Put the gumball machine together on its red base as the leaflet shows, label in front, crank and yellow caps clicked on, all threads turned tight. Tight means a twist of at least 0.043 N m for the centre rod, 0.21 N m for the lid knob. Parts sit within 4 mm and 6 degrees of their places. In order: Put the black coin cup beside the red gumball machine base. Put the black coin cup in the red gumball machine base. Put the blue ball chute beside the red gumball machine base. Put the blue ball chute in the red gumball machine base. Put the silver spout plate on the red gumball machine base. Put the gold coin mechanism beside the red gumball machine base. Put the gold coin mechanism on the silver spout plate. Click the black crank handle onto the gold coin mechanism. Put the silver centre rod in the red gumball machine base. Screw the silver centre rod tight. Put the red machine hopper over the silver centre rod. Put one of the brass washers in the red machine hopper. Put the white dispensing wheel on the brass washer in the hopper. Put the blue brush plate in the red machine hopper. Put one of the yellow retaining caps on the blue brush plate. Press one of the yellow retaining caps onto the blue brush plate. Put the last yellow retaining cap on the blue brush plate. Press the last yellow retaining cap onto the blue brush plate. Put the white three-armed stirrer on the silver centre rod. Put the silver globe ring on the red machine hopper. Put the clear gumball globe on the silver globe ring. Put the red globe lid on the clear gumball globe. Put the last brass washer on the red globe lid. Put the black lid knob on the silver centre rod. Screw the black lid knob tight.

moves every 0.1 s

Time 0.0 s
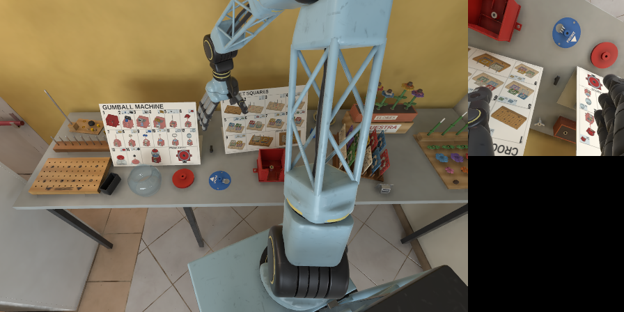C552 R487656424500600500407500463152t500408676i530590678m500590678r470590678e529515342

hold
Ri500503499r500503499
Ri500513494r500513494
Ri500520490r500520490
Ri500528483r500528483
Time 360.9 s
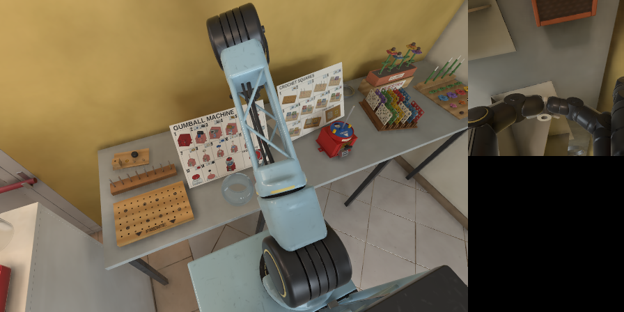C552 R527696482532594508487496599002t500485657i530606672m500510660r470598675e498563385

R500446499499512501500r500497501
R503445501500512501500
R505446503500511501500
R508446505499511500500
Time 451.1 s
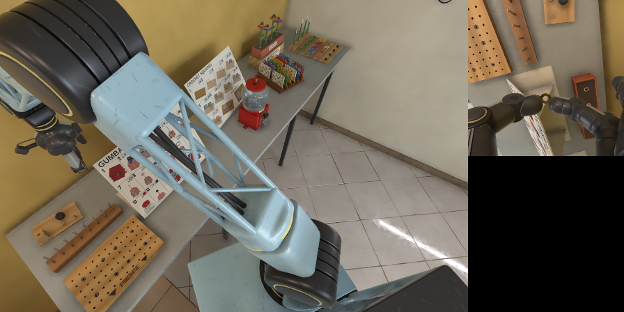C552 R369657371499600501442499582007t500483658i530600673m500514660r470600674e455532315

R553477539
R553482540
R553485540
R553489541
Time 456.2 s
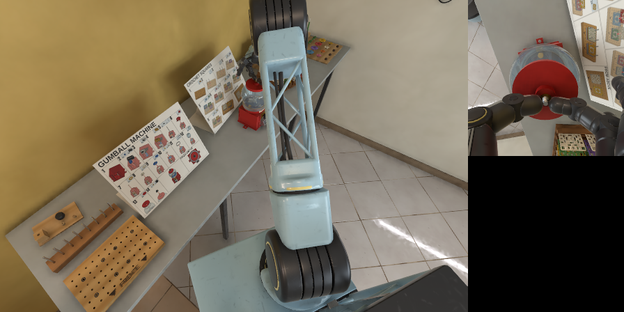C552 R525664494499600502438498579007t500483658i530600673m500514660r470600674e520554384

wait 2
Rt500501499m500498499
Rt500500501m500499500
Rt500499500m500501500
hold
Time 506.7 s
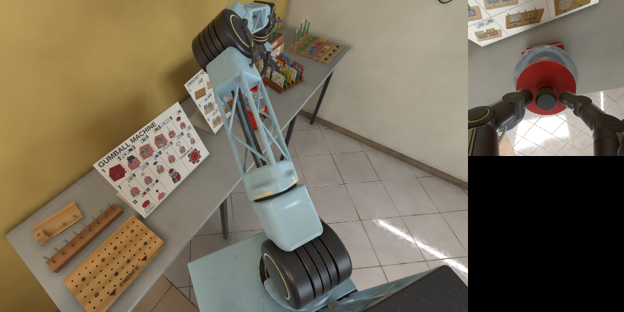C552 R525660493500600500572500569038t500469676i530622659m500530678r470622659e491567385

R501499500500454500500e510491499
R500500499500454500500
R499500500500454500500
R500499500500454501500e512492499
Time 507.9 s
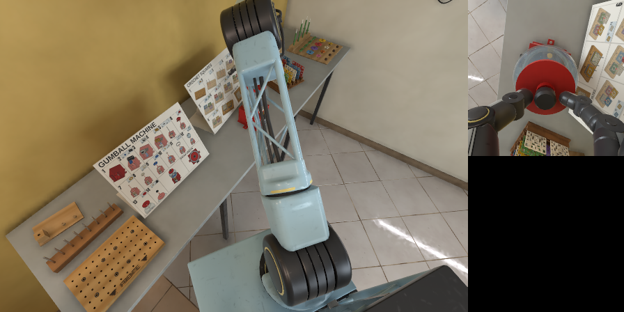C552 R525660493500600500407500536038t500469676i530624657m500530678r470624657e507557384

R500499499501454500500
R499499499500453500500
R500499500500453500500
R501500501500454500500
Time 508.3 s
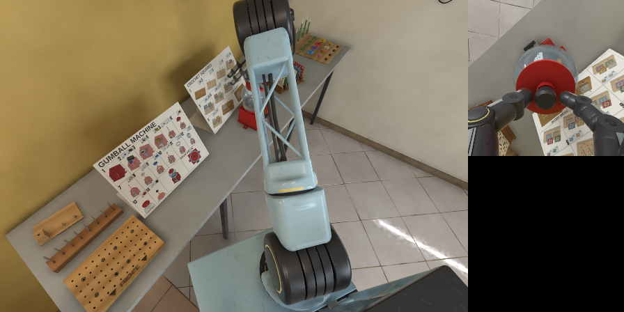C552 R525660493500600500405500469038t500469676i530624657m500530678r470624657e512555384

R500500500500454500500e512497500
R499500499500454500500
R500500500500454501500
R501500500500455501500
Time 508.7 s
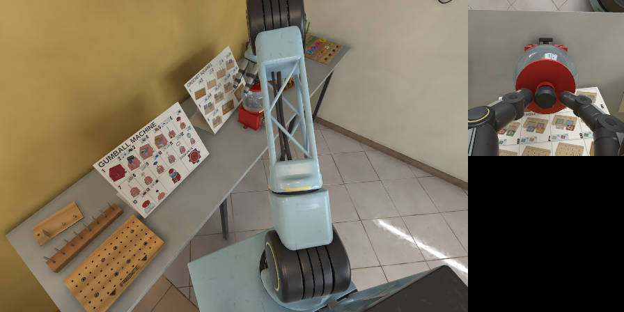C552 R525660493500600500444500417038t500469676i530624657m500530678r470624657e518554384

R501499500500467500500
R499499500500485500500
hold
hold
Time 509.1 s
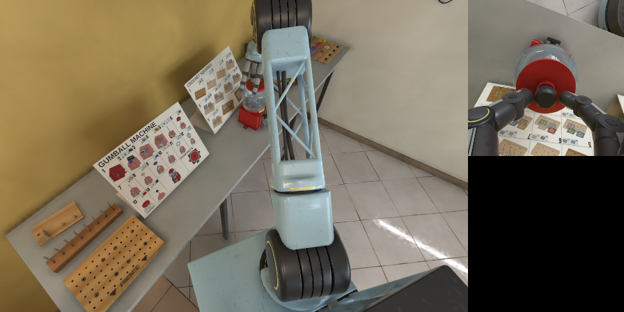C552 R525660493500600500463500407038t500469676i530624657m500530678r470624657e521553384

hold
hold
Rt500503500m500498500
Rt500505500m500496500
Rt500505500m500496500
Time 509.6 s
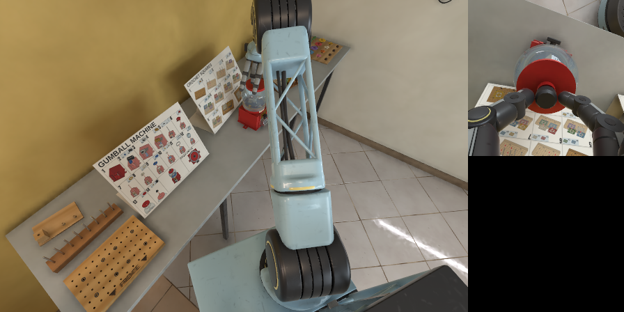C552 R525660493500600500463500407033t500472676i530624657m500527678r470624657e521553384

Rt500505500m500496500
Rt500505500m500496500
Rt500501500m500496500
Rt500502500m500499500
Rt500509497i500497503m500488496r500498502
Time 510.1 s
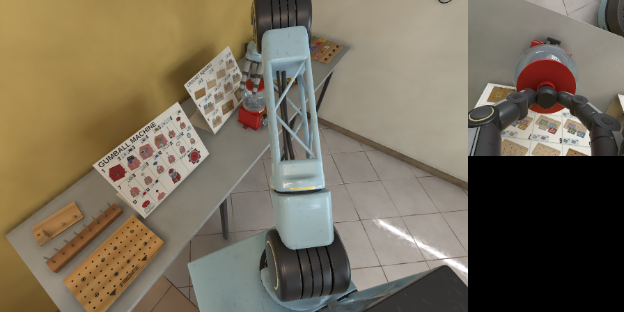C552 R525660493500600500463500407027t500474676i530624657m500524678r470624657e521553384

Rt500516494i500493506m500478491r500494505
Rt500520492i500493506m500472488r500492507
R500500499500505500500i500492506r500492506
R500500499500522500500i500492506r500492506e489500499
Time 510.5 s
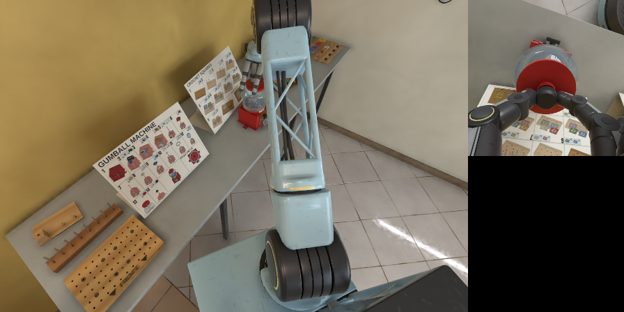C552 R525660493500600500457500410023t500476676i530616664m500523677r470616665e521553384

R500499499500539500500t500519493i500492506m500473489r500492506
R500500499500547500500i500492505r500492505
R500500499500548500500i500492505r500492505
R500500499500548499500i500492505
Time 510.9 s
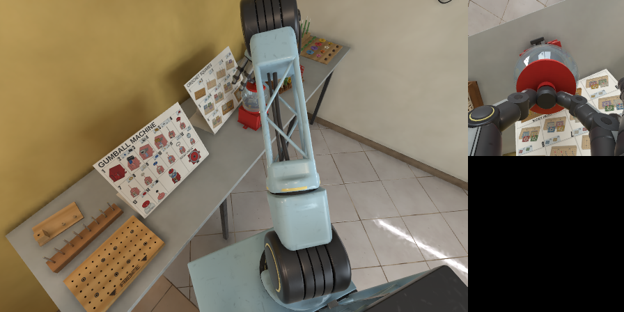C552 R525660493499600500411500454023t500476676i530606671m500523677r470606671e515554384

R500500499499548499500i500492505r500494503e482506500
R500500499499548500500
R499500499500548500500r500495503
R499500499500548500500i500499500r500494503
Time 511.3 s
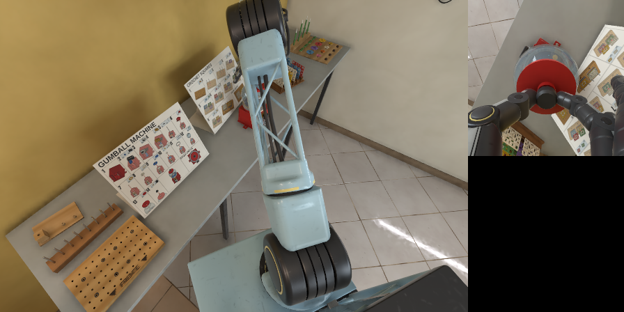C552 R525660493500600500402500521023t500476676i530599675m500523677r470601674e509556384

R499500499500548500500
R499500499499548500500e483508501
R499500499499547499500i500497501r500498501
R499500500500546499500
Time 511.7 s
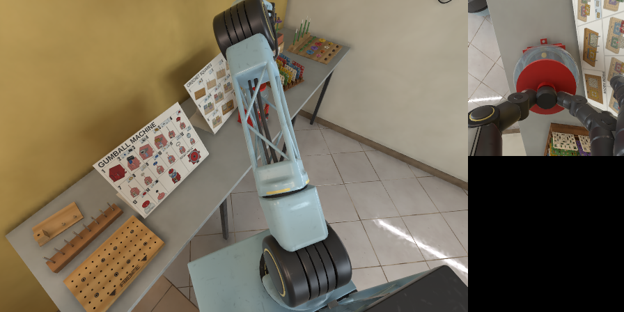C552 R525660493500600500437500578023t500476676i530598675m500523677r470596676e503559384

R499500500500546500500
R499500500500546500500i500498501r500499500
R499500500499546500500e486509500
R499500500500546500500
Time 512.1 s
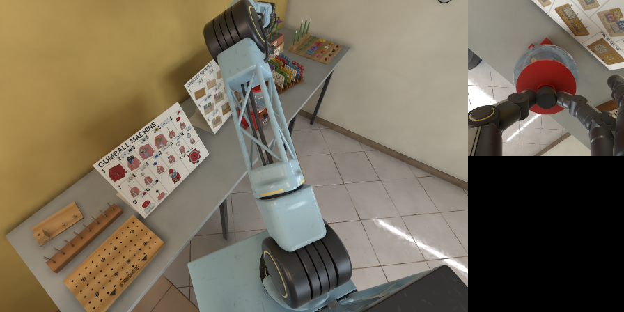C552 R525660493500600500498500600023t500476676i530595676m500523677r470595676e498562384

R499500500500545500500
R499500500500545500500
R499500501499545500500e487512502
R499500501499546500500
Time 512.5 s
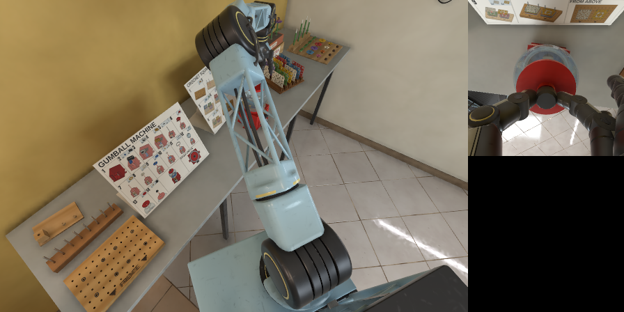C552 R525660493500600500559500581023t500476676i530595676m500523677r470595676e493565385

R500500501500546500500
R500500500500542500500
R500500501500533500500
R500500501500525500500
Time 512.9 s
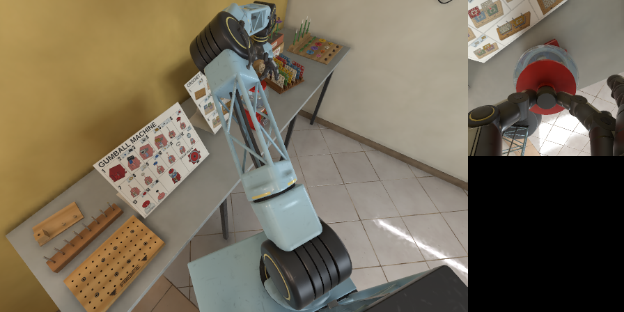C552 R525660493500600500593500538023t500476676i530595676m500523677r470595676e490568385

R500500501500522500500e494508501
R500500501500521500500
R500500501500521500500
R501500501500521500500
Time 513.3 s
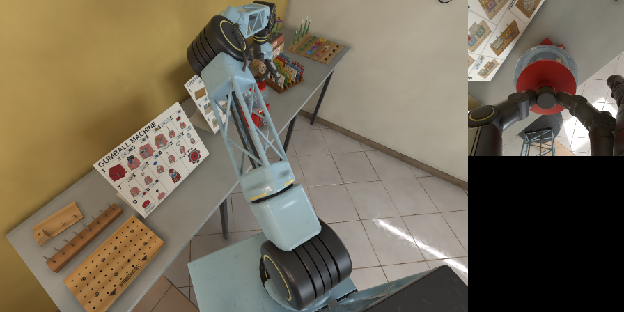C552 R525660493500600500600500508023t500476676i530595676m500523677r470595676e487570385

R501500501500521500500
R501500501500521500500
R501500501500522500500
R501500501500522500500
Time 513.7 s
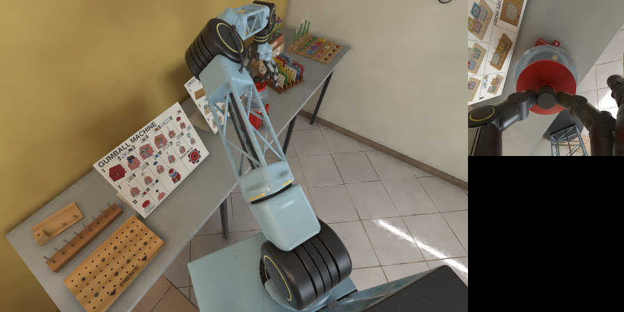C552 R525660493500600500597500477023t500476676i530595676m500523677r470595676e486572385

R501500501500521500500e496507502
R501500501500521500500
R501500501500522500500
R501501500500522500500
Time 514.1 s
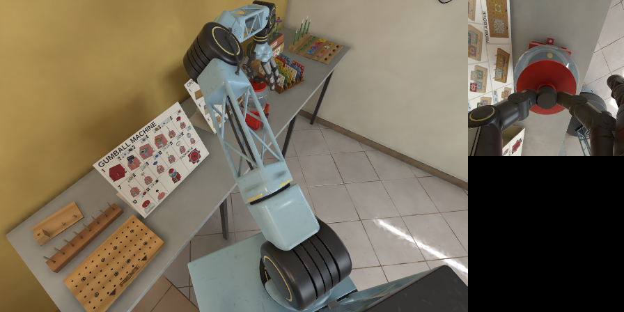C552 R525660493500600500586500449023t500476676i530595676m500523677r470595676e484574386

R501501500500521500500
R502500500500521500500
R502500500500522500500e496507502
R502501500500522500500
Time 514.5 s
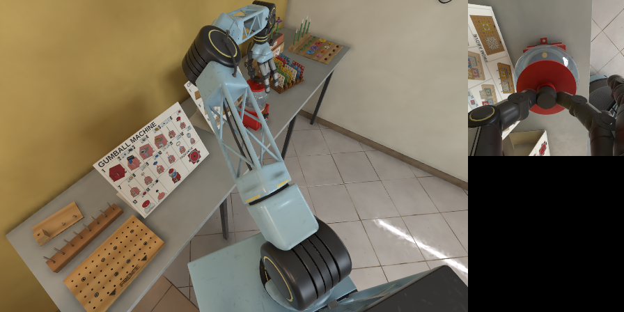C552 R524660493500600500567500425023t500476676i530595676m500523677r470595676e483576386

R501500500500522500500
R502500500500522500500
R502501500500522500500
R501501500500522500500
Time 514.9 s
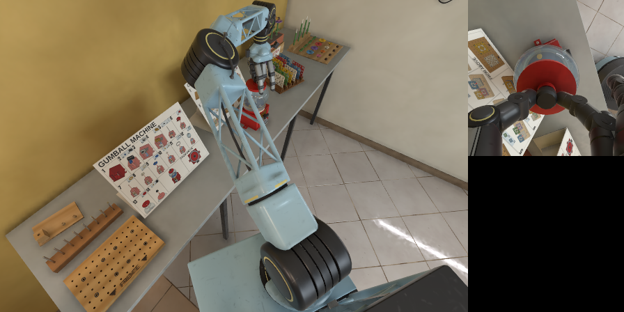C552 R525660493500600500541500409023t500476676i530595676m500523677r470595676e482578386

R502500500500522500500
R502500500500519500500e497507502
R501501500500514500500
R501501500500510500500
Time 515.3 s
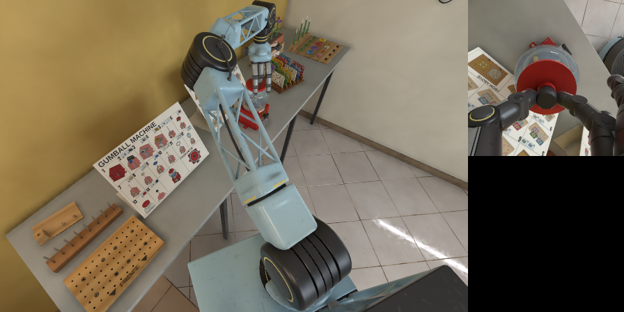C552 R525660493500600500518500402023t500476676i530595676m500523677r470595676e481580387

R502500500500508500500
R502500500500508500500
R502501500500508500500
R502501499500507500500
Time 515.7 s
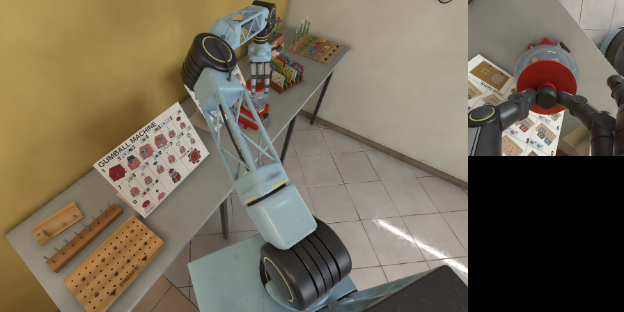C552 R525660494500600500508500400023t500476676i530595676m500523677r470595676e480580387

hold
hold
R502500500t500516494m500476491
R502499500t500507498m500490497
R502495499t500499500m500499500
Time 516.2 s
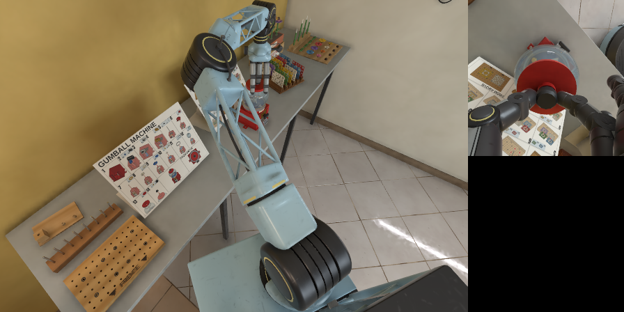C552 R525660493500600500506500400025t500476676i530595676m500524678r470595676e480580387

R502490499m500501500
R501482499
R500475500t500500499m500500499
R500469500t500498499i500502499m500501499r500502499
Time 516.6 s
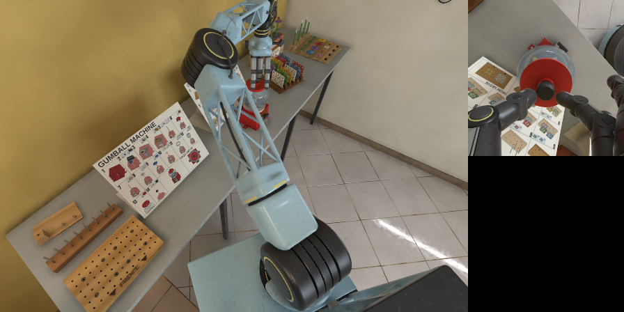C552 R525652493500600500505500400027t500474676i530595676m500524677r470595676e481577386

R500467500t500493500i500515492m500506500r500515492e505490498
R500466500t500492500i500519489m500507501r500520489e505490498
R499469500i500519488r500520488e506490499
R500481500i500516489r500515489
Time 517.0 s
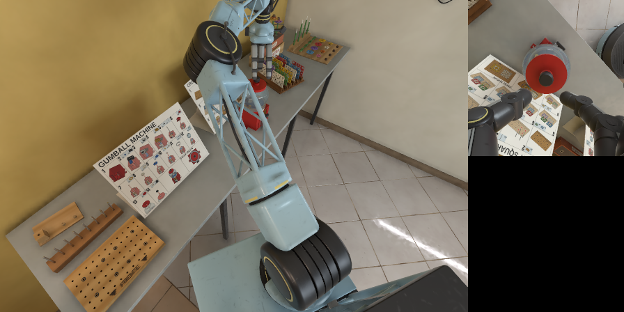C552 R525639493500600500505500400041t500467676i530615665m500531678r470616665e483573385

R501494500i500511491r500510492
Ri500507494m500501500r500507494
R500500500i500504497
hold
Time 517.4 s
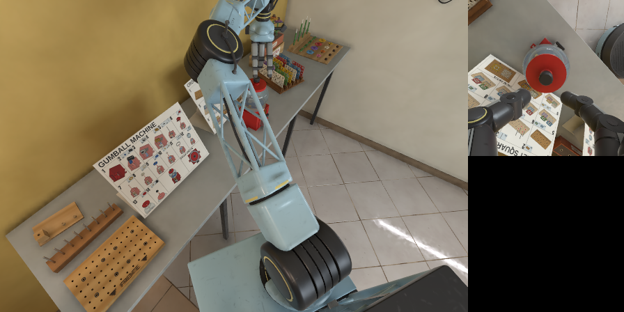C552 R525639493500600500505500400043t500466676i530624657m500532678r470624658e484572385

hold
hold
hold
hold
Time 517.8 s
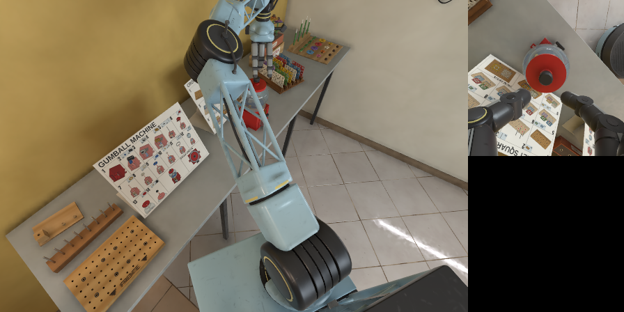C552 R525639493500600500506500400043t500466676i530625657m500532678r470624658e484572385

hold
hold
hold
hold
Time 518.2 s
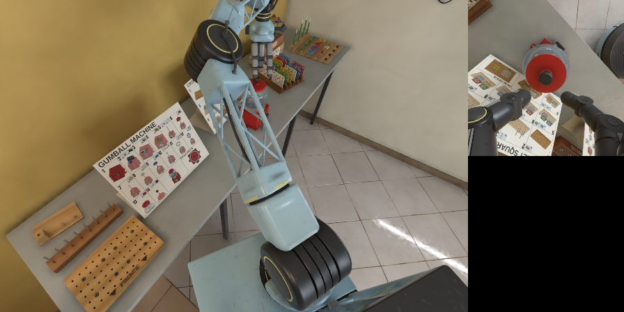C552 R525639493500600500506500400043t500466676i530625657m500532678r470624658e484572385

done
